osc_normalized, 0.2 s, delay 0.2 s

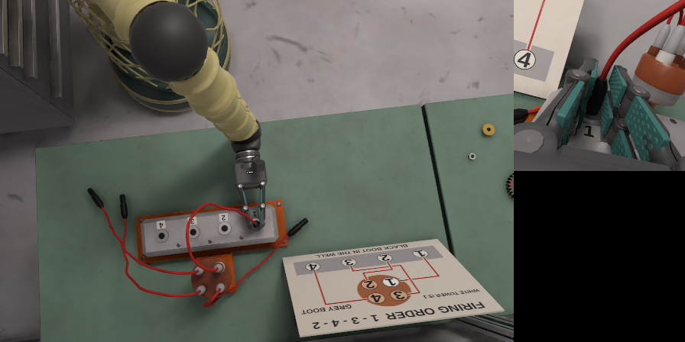R 748 -582 104, 56 -83 0, -83 -56 1, 16. Camera 779 -642 1175, -8 16 -98, 89 45 0

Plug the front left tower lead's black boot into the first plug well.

[0.000, 0.004, 0.001, 0.000, 0.000, 0.000, 1.00]
